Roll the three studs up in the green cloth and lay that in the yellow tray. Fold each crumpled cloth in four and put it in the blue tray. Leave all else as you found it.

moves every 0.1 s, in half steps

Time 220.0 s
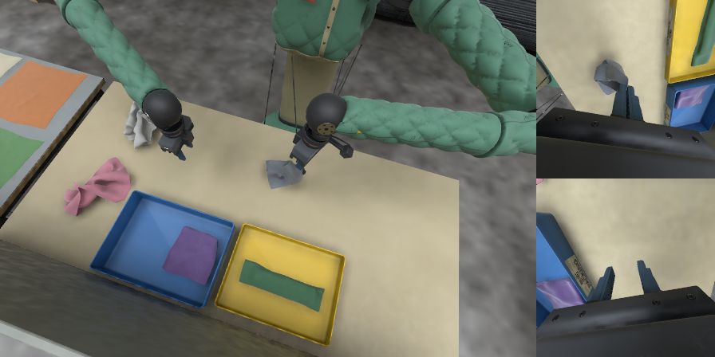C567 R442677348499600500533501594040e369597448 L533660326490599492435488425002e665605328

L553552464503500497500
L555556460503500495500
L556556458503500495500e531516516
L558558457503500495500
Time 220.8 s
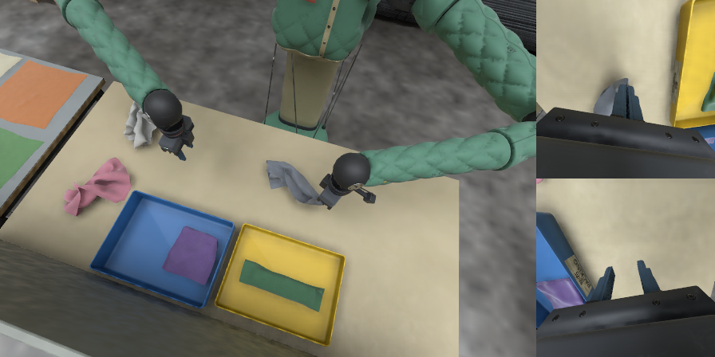C567 R442677348499600500533501594040e369597448 L557686307496600498434496425002e681613337

L545546468503498495500
L541540469503500495500e503510503
L533530475e498504500
L525522482500500498500
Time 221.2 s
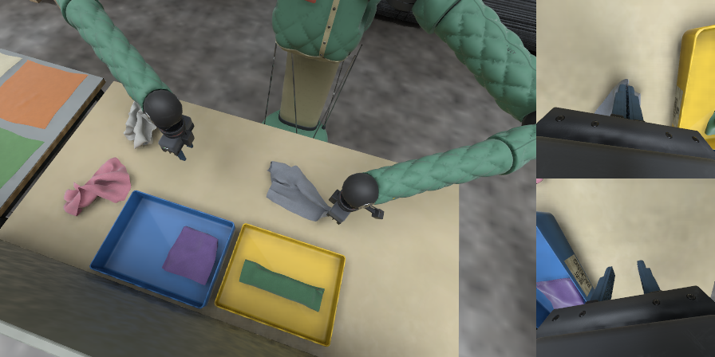C567 R442677347499600500533501594040e369597448 L565695301499600500434500425002e684615339

L515512491
hold
hold
hold
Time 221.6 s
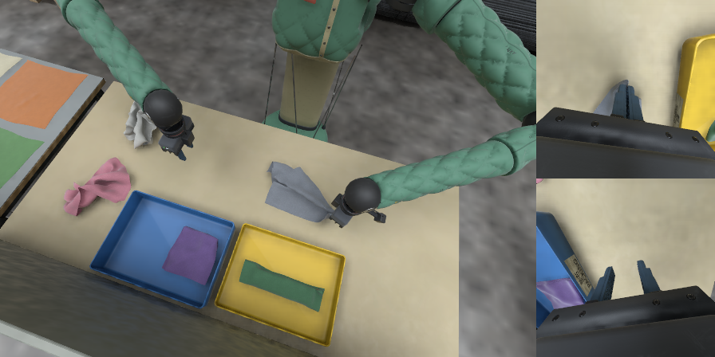C567 R442677348499600500533501594040e369597448 L567697299500600500434500424002e685616340

R520504493500506500500
R543510484500514500500e520506447
R562516476500520500500e528508431
R568518474500522500500e531512427 L502498500
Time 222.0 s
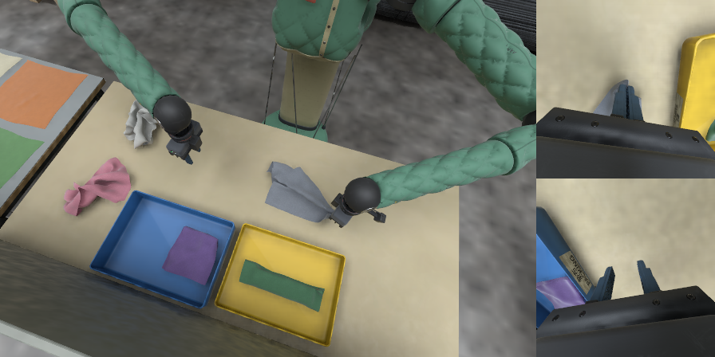C567 R448679345499600500540500592040e372598441 L567697299500600500434500424002e684615340

R579522473500524500500e537520421
R582522469500526500500e545518412
R587524466500528500500
R592526463500530500500
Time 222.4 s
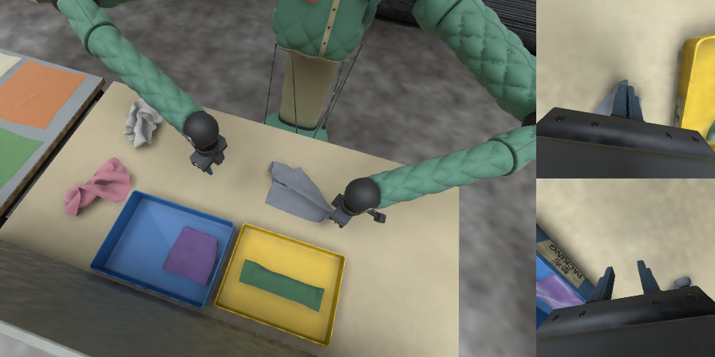C567 R467685337499600501559500581040e380601424 L567697299500600500434500425002e685616340

R594524464498532500500
R594528464498532500500e563530415
R591526465498530500500e566528418
R587524466498528500500e567528424
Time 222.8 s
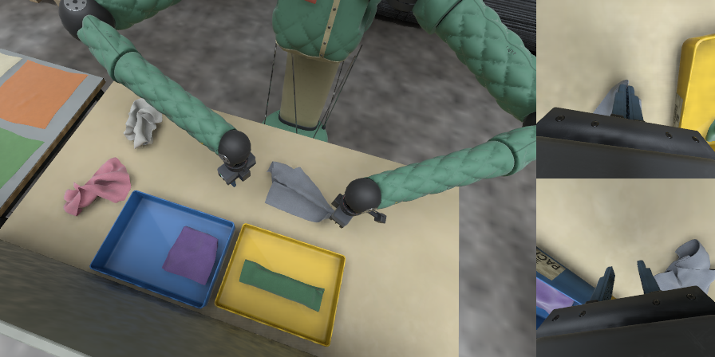C567 R485690329499600501574500567040e393606406 L567697299500600500434500424002e685615340

R584524470499528498500e567534430
R576522470500526498500e563532440
R569520472500524500500e562528443
R559516478498520500500e555522452
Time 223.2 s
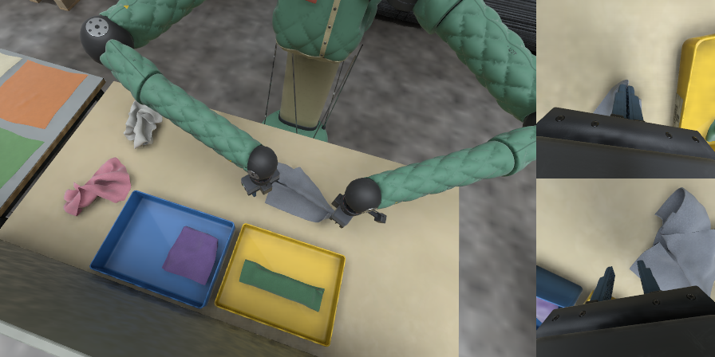C567 R504697321499600501587500548040e405611393 L567697299500600500434500424002e684615340

R550512484498516500500e547522462
R536508487498512500500
R520502495
hold
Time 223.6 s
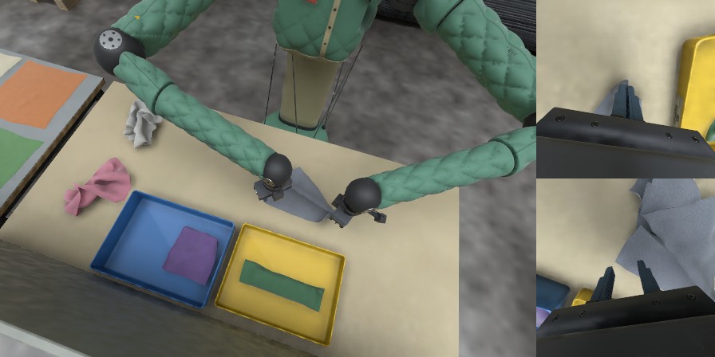C567 R513699318500600500591500541040e412614388 L567697299500600500434500425002e684615340

hold
R498498501
hold
hold
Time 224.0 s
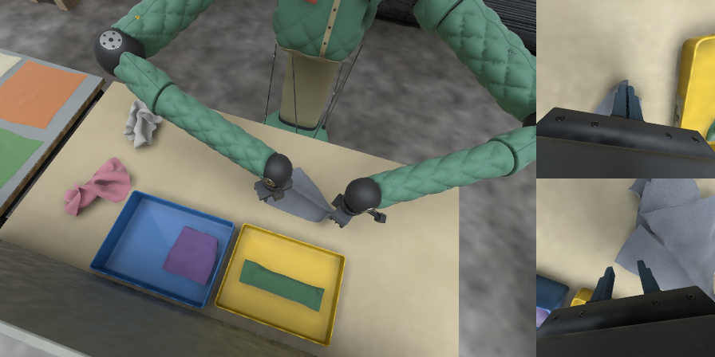C567 R513699318500600500591500541040e412614388 L567697299500600500434500424002e684615340

R500506502500502500500
R500514502
R500522502
R498524501
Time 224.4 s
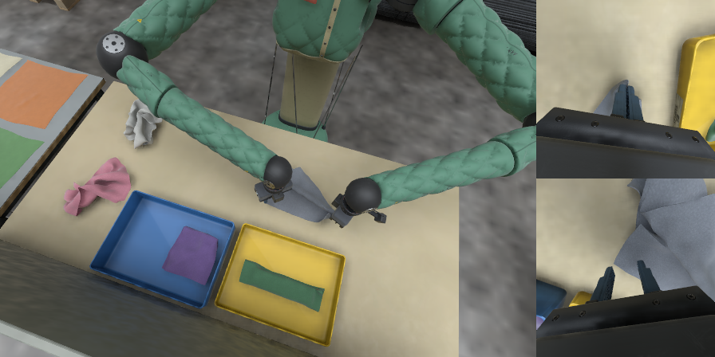C567 R513703317500600500592500540040e413616388 L567697299500600500434500424002e684615340

R497524503
R499522504
R500518502
R500514502
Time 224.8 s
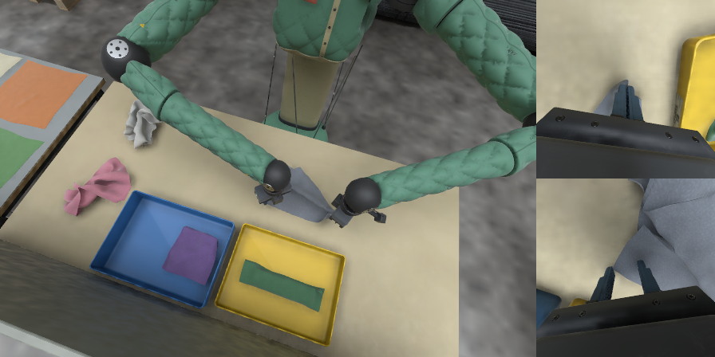C567 R513708317500600500592500540040e413619388 L567697299500600500434500424002e684615340

R500512502
R500508502
hold
R499504504
hold
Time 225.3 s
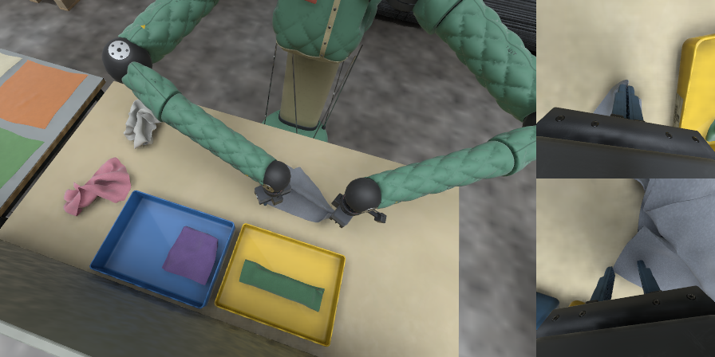C567 R513709317500600500592500540040e413620388 L567697299500600500434500424002e684615340

hold
R499504504500502500496
hold
R499504504500500500495
hold
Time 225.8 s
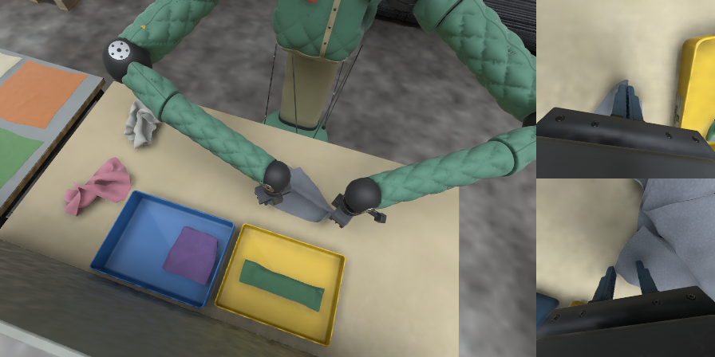C567 R513709317500600500592500539036e413620388 L567697299500600500434500424002e684615340

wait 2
R500504502500500500496
hold
R499504504
hold
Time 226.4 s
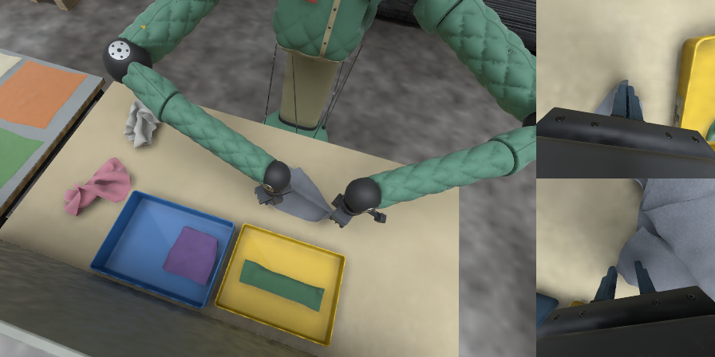C567 R513709317500600500592500539032e413620388 L567697299500600500434500424002e684615340

R501504504500500502495
hold
R501504504500500500500
Re510506494
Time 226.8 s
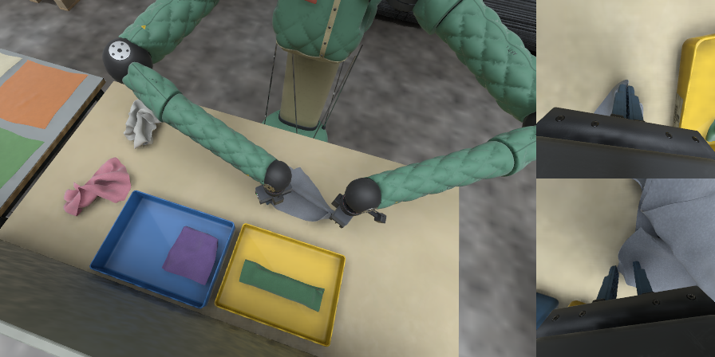C567 R513709317500600500592500539026e414620387 L567697299500600500434500424002e684615340

R499504504500500500496
R501504504
hold
hold
R499504504500500500495
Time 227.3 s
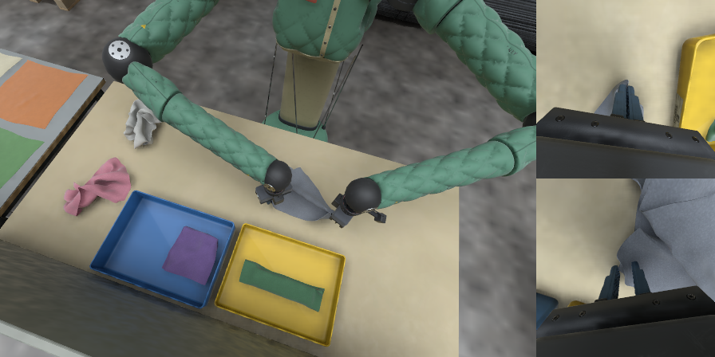C567 R514709318500600500592500540022e414619387 L567697299500600500434500424002e684615340

hold
R499504504
hold
R501504504500500500495
hold
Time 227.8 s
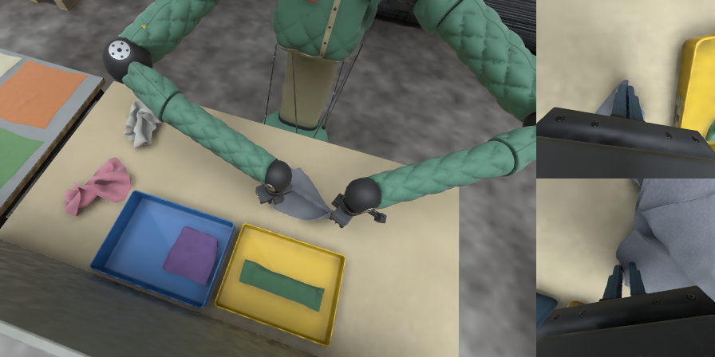C567 R514709318500600500592500540013e414620387 L567697299500600500434500424002e684615340

hold
hold
R501504504500500500497
R501504504500500500497
R501504504500500500497
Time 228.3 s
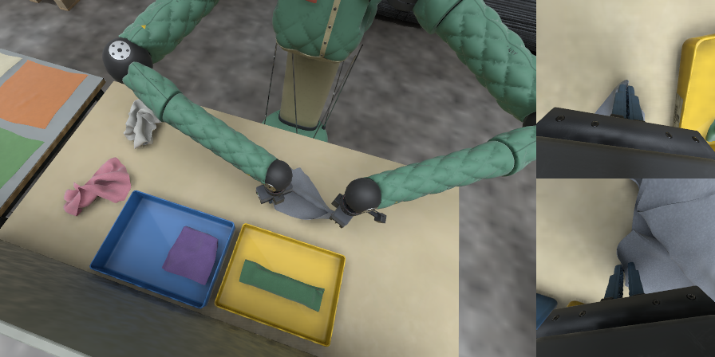C567 R514709318500600500592500540010e414620387 L567697299500600500434500424002e684615340

hold
hold
hold
R501504504500500500495
hold
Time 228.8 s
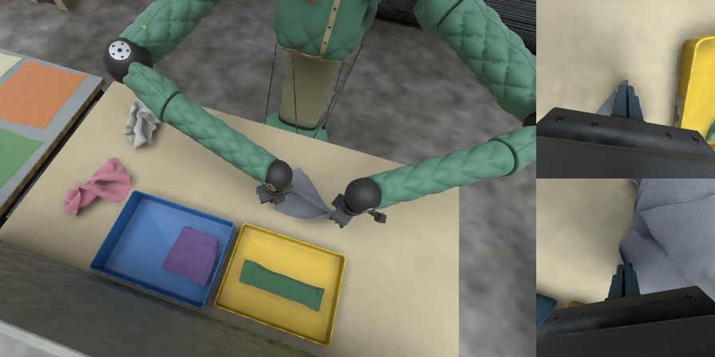C567 R514709318500600500592500540002e414620387 L567697299500600500434500424002e684615340

R501504504
hold
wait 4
R499490506 L495486503500508500500
R497478505 L493476504500518500500
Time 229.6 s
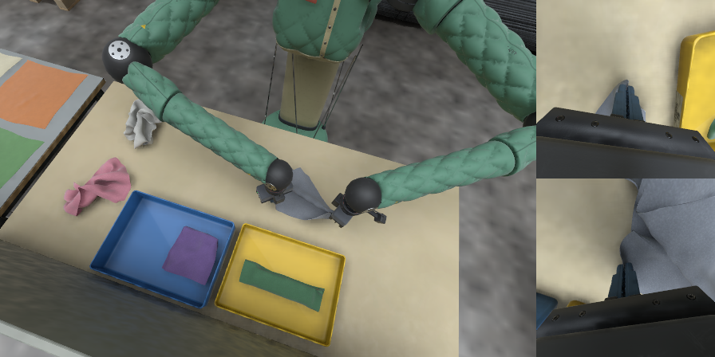C567 R514708318500600500592500539002e414619387 L567695299500600500431500427002e684615340

R493464504 L490470506500522500500
R491456504 L490466506500526498500
R491452504e499478498 L490462506500530498500
R491448504e499476498 L488460505500532500500
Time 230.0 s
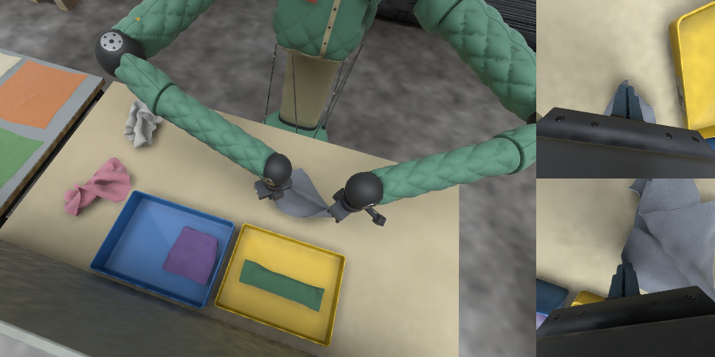C567 R513699318500600500592500539002e412615388 L565688300500600500418500443002e683612339

R490446506e499476498 L488458505500532500500
R488444505 L488456507500534500500
R486442505 L486454507500536500500
R484444504 L484454506500534500500
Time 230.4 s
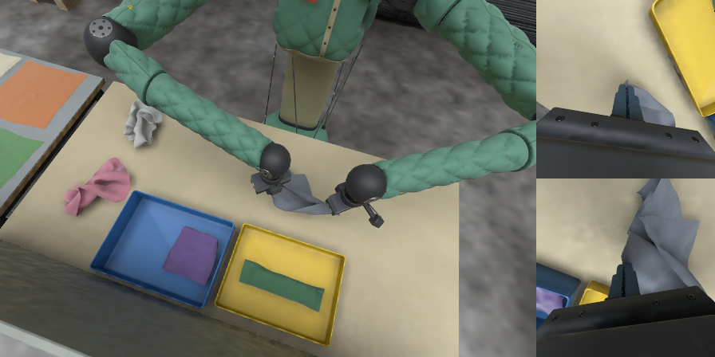C567 R510688319500600500592500540002e409608390 L562679301500600500406500466002e682609338

R486442505 L484454506500534500500
R486444507502498500500 L484454506500534500500
R484446506e494474507 L482454506500532500500e475482483
R480444505e490472508 L480454507500532498500
